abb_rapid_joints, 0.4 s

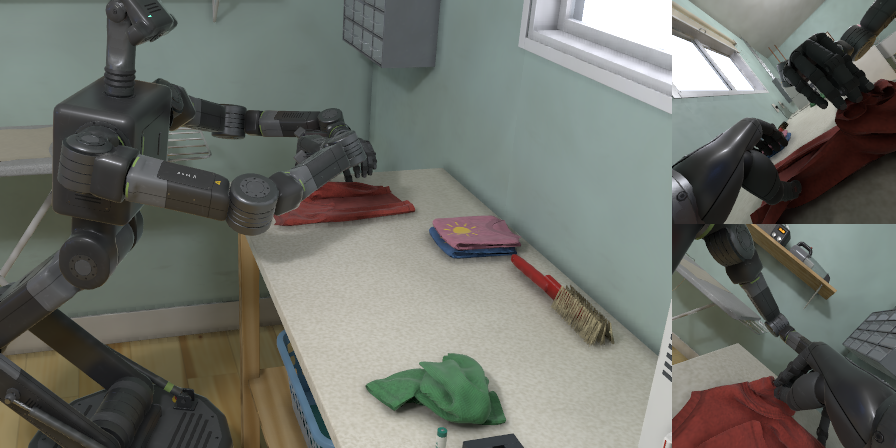R joints 83 -2 -72 63 133 -70 -72, 406 208 949, -31 44 -85, -49 69 53, 0, tips 14 38 125, 20 51 126, 4 50 126, -13 47 122, -28 49 109. L joints 43 62 -32 90 138 -52 -72, 533 264 918, 30 -59 -75, -34 66 -67, 55, tips 15 -12 125, 21 -82 126, 4 -82 126, -13 -82 122, -27 -84 109. Torso joints 214. Base. Camera 677 -1661 1638, -9 91 -40, 99 11 3
T_ROB_R: MoveAbsJ [83.3,-1.6,-72.3,62.9,133.4,-70.2,-71.5], vmax, fine, tool0;
T_ROB_R: g_MoveTo 0.0;
T_ROB_R: Set_thumb [14.2,38.4,125.1];
T_ROB_R: Set_index [20.3,51.0,125.8];
T_ROB_R: Set_middle [4.2,50.2,126.0];
T_ROB_R: Set_ring [-12.9,46.8,122.0];
T_ROB_R: Set_little [-28.1,49.0,109.1];
T_ROB_L: MoveAbsJ [42.9,62.3,-32.0,89.6,137.5,-51.7,-72.0], vmax, fine, tool0;
T_ROB_L: g_MoveTo 54.9;
T_ROB_L: Set_thumb [15.0,-12.2,124.5];
T_ROB_L: Set_index [21.2,-81.8,125.6];
T_ROB_L: Set_middle [3.8,-82.3,125.5];
T_ROB_L: Set_ring [-12.9,-82.0,121.8];
T_ROB_L: Set_little [-27.3,-84.5,109.3];
Set_torso [214.1];
Set_base [0.0,0.0,0.0];

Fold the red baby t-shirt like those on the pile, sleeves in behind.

T_ROB_R: MoveAbsJ [82.3,-1.2,-71.5,61.7,134.1,-72.2,-73.6], vmax, fine, tool0;
T_ROB_R: Set_thumb [16.8,58.7,117.9];
T_ROB_R: Set_index [19.5,38.7,121.4];
T_ROB_R: Set_middle [4.4,44.7,123.1];
T_ROB_R: Set_ring [-12.8,46.7,122.0];
T_ROB_R: Set_little [-28.0,49.0,109.1];
T_ROB_L: MoveAbsJ [47.2,61.5,-35.1,89.2,133.1,-51.9,-68.0], vmax, fine, tool0;
T_ROB_L: g_MoveTo 54.8;
T_ROB_L: Set_thumb [15.0,-11.9,124.6];
T_ROB_L: Set_index [21.3,-81.6,125.5];
T_ROB_L: Set_middle [3.7,-82.1,125.5];
T_ROB_L: Set_ring [-12.8,-82.2,121.8];
T_ROB_L: Set_little [-27.2,-84.5,109.3];
Set_base [-0.1,-0.1,0.0];
